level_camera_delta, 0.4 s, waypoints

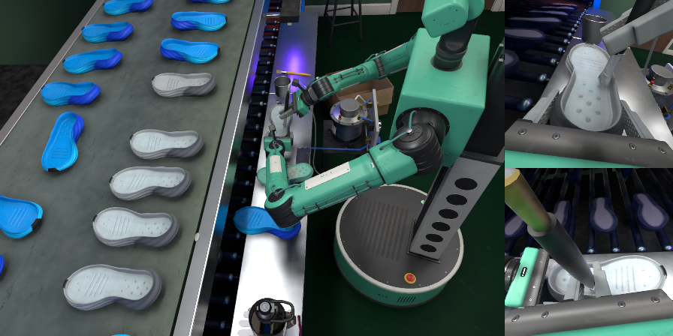R 8 1113 1151, -79 61 2, 0 -3 100, 15. L -9 1200 1118, 11 40 91, 99 1 -13, 93. Base. Camera 1920, -8 78 62, 99 11 0

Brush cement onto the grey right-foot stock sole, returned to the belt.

R463497429499500500486 L500499500500500500499 B500500500
